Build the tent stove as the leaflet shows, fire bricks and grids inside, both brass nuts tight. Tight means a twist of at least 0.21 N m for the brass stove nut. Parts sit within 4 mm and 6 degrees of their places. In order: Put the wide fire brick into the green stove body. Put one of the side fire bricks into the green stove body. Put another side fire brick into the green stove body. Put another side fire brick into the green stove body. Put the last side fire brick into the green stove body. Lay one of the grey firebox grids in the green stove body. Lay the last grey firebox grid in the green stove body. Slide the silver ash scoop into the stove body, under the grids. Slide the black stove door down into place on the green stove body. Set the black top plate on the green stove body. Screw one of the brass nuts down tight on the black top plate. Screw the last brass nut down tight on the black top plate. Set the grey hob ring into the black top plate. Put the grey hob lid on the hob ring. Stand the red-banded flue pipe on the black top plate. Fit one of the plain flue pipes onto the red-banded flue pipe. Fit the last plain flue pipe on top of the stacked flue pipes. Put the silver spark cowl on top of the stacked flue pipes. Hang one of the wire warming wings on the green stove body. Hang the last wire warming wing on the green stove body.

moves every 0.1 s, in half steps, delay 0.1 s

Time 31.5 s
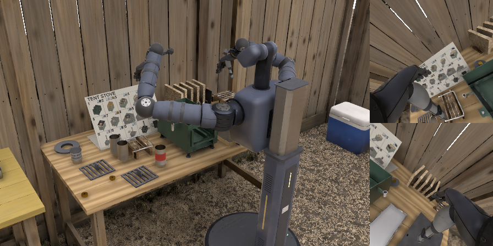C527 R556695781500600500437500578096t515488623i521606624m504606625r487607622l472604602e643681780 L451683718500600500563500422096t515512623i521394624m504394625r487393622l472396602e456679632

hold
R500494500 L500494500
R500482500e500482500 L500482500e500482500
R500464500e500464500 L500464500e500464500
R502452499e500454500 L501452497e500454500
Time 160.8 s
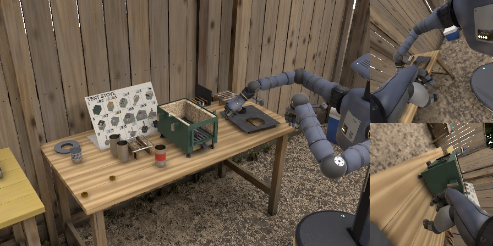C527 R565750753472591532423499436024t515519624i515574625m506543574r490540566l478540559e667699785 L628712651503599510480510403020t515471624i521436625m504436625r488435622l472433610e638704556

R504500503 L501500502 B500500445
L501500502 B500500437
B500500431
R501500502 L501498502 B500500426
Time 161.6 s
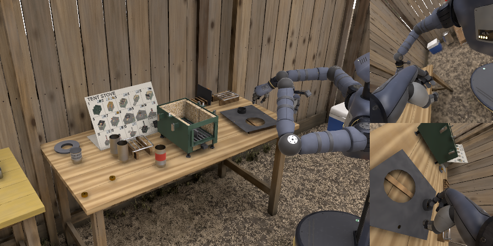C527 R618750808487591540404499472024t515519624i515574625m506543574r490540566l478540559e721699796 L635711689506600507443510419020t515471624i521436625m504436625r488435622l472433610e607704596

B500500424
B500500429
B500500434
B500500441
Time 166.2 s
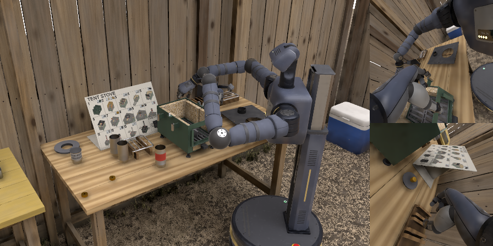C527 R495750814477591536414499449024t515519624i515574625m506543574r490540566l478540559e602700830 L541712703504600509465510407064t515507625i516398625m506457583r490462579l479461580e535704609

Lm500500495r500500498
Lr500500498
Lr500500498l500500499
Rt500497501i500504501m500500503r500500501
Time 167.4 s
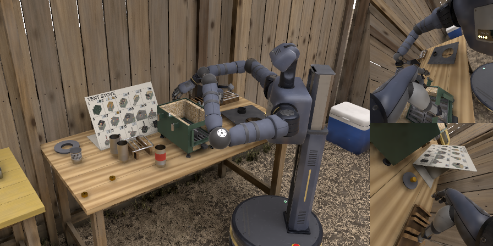C527 R495750814477591536414499449096t515488623i521605624m504605625r487602623l471599605e602700830 L541712703504600509465510407071t516512623i515395624m506457575r490460566l479461560e535704609

R507494519495498498500t500512501i500488501m500488500r500491499l501495502 Lt499491501i499504501
R513488542491498495500m500488500l501493503 Lt499492501i499504501
R525482568486496493500t500512500i501489500m500488500r500489500l501490502 Lt500494500i500507501
R537478587481496493500t500511500i501490500m500488500r500489500l500489502 Lt500495500i500507500
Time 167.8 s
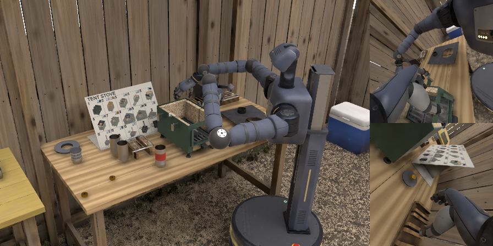C527 R497749820479593531415498448079t515499624i521594626m504594625r488594622l472593607e604699830 L541712703504600509465510407060t515503624i515399625m506457575r490460566l479461560e535704609

R546474593479494492500t500512500i500489500m500488500r500488500l500492501 Lt500495500
R553476594480494490500t500504500i500499500m500499500r500495500l500501500 Lt500494500i500504500
R561476591480494492500t501515499i500494500m500497500r500496500l500499500 Lt500494500i500506500
R567478586482496491500t500503500i500496500m500497500l500499500 Lt500495500i500506500
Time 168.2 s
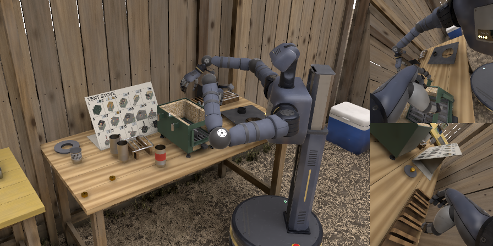C527 R507744839484597516417495445060t515510624i521585626m504585625r488583622l472585609e610700831 L541712703504600509465510407049t515496624i515407625m506457575r490460566l479461560e535705609

R574484582482496491500t500512499i500492499m500494499 Lt500495500i500505500
R576492577482494491500t499496500i500499500m500498500 Lt500495500i500506500
R575500570485496492500i500501500 Lt500496500i500506500
R571508561488496493500 Lt500496500i500505500
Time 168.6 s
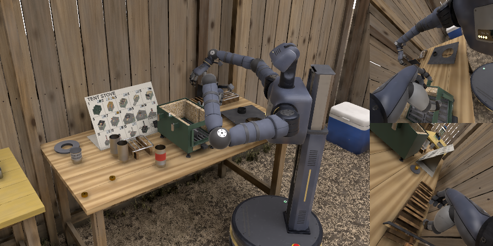C527 R523741856490599502418493443047t515517624i521579625m504580625r488581622l472583609e613700832 L541712703504600509465510407039t515490624i515415625m506457575r490460566l479461560e535705609

R557512546490498494500 Lt500496500i500505500
R539514530493498494500 Li500505500
R520510515 Lt500497500i500505500
Lt500497500i500505500
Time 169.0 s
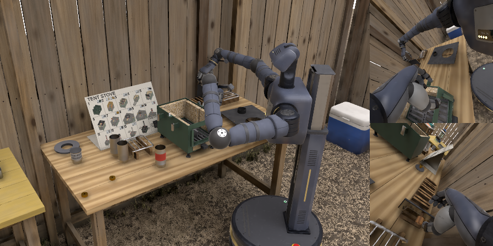C527 R534743865493600495419492442052t514513624i521580625m504581625r488581622l472583609e612700831 L541712703504600509465510407031t515486624i515421625m506457574r490460566l479461560e535705609

Lt500496500i500505500
Lt500496500i500505500
Lt500496500i500505500
Lt500496500i500505500
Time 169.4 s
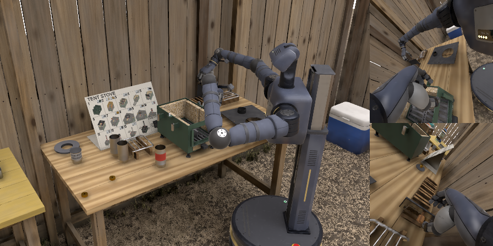C527 R535743865494600495419492442052t514513624i521580625m504581625r488581622l472583609e612700831 L541712703504600509465510407024t515482624i515427625m506457574r490460566l479461560e535704609

Lt500496500i500505500
Lt500496500i500505500
Lt500496500i500505500
Lt500496500i500505500
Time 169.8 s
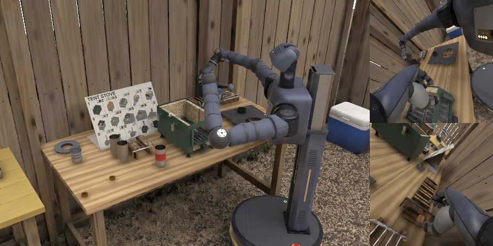C527 R535743865494600495419492442052t514513624i521580625m504581625r488581622l472583609e612700831 L541712703504600509465510407017t515477624i515433625m506457574r490460566l479461560e535704609

Lt500496500i500505500
Lt500495500i500505500
Lt500495500i500505500
Lt500495500i501506500
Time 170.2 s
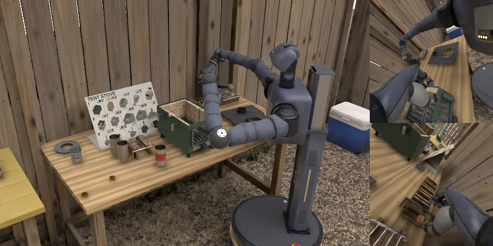C527 R535743865494600495419492442052t514513624i521580625m504581625r488581622l472583609e612700831 L541712703504600509465510407009t515472624i516439626m506457574r490460566l479461560e535704609

Lt500495500i501506500
Lt500495500i501506500
Lt499495500i500506500
Lt499495500
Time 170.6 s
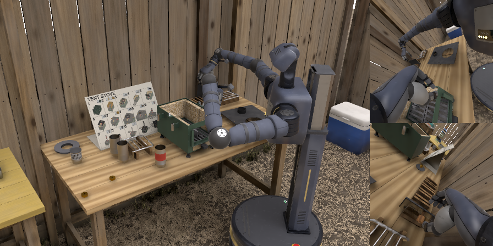C527 R535743865494600495419492442052t514513624i521580625m504581625r488581622l472583609e612700831 L541712703504600509465510407000t515466625i517446626m506457574r490460566l479461560e535704609

R502512499 Lt500495500
R506532499502502499500 Lt500495500
R506544499502504499500 Lt500495500
R504542500 Lt501490496i502511496m500500499r500500499l500500499
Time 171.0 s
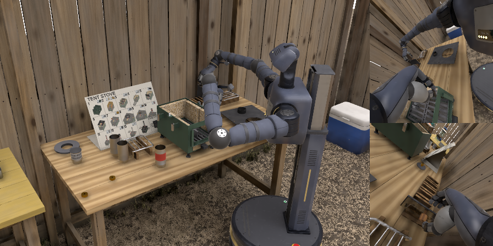C527 R535748865494600496418493442052t514513624i521580625m504581625r488581622l472583609e613701832 L541712703504600509465510407000t515461625i516448626m506457574r490460566l479461560e535704609

R502528499 Lt503477490i505524489m500500497r500500497l500500498
R500512500 Lt502487494i503515494l501500497
Lt501497499i501504499m500500497r500500497l501499497
Lt501498499i500503499m500500497r500500497
